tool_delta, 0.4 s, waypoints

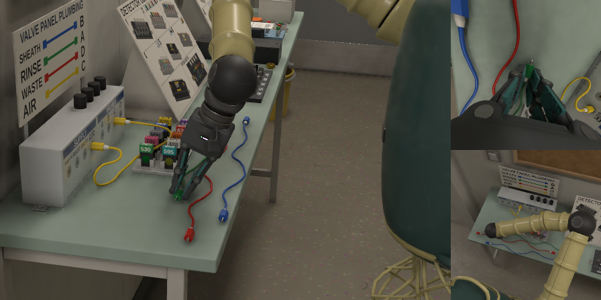R -54 605 1286, -36 93 8, -91 -37 17, 13. Camera 628, 2 38 92, 100 -4 0

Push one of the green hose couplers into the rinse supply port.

R499517470492513517487
